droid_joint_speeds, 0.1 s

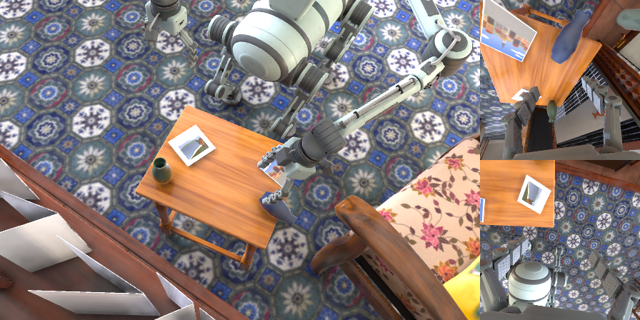R joints 91 33 -83 93 91 -97 61, 566 -102 687, 0 0 -100, 0 -100 0, 116. L joints 83 52 -91 76 101 -61 -31, 688 278 589, 26 -33 -90, 78 63 -1, 87. Torso joints 123. Camera 1122 404 1565, -41 -19 -89, -55 83 7

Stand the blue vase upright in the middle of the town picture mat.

[0.00, 0.00, 0.00, 0.00, 0.00, 0.00, 0.00, 0.00, -0.09, -0.08, 0.16, -0.46, 0.27, -0.35, -1.15, 0.25, 0.000]
